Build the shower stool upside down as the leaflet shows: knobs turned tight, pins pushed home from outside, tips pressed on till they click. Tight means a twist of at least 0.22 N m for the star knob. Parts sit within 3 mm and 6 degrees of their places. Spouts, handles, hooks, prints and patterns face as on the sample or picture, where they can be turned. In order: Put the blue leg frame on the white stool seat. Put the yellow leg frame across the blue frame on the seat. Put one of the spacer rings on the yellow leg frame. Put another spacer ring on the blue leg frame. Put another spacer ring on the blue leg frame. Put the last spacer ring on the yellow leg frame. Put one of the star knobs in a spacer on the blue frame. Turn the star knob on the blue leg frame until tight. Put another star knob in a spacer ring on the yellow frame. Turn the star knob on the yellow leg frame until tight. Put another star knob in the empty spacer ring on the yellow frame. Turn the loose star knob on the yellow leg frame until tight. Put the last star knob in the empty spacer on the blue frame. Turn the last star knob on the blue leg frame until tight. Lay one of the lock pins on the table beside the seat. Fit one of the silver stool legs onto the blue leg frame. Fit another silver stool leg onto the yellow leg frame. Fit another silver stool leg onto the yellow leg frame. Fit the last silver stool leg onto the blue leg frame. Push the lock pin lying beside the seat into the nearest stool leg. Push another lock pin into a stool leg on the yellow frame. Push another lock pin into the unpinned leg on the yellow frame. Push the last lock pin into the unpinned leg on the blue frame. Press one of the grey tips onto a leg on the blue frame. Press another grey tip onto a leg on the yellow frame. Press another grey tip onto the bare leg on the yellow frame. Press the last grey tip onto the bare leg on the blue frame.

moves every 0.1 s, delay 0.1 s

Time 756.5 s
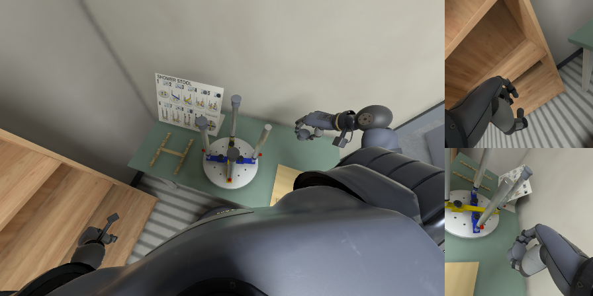C562 R578627336505600506430499571027t515525624i524566625m505569625r490543556l478542551e605608243 L384673242500600500594500467014t517473606i517433608m506456574r490460566l479461560e419599158 E480562

R465463519500491500500
R462463513499490501500
R460465504498488501500
R458467495498486501500e508481541
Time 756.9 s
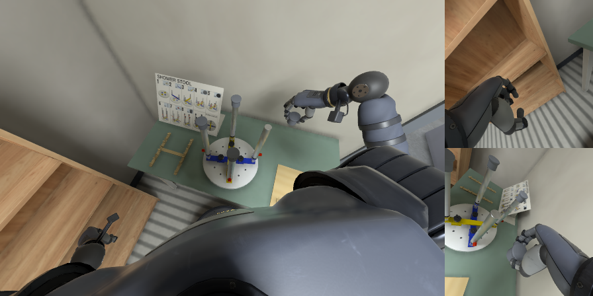C562 R561609343504600505419500559027t515525624i524566625m505569625r490543556l478542551e614599269 L383673242500600500594500467014t517473606i517433608m506456574r490460566l479461560e419599158 E480562

R458470487497484502500
R460473480496484503500
R466478478497486503500
R474485481497489502500
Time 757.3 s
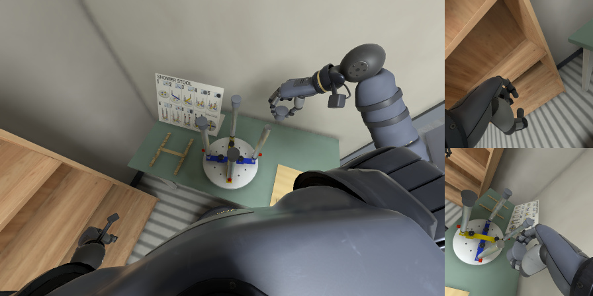C562 R546598337502600502409501541027t515525624i524566625m505569625r490543556l478542551e616592280 L384673242500600500594500467014t517473606i517433608m506456574r490460566l479461560e419599158 E480562

R483492488498493502500
R493497495
hold
hold
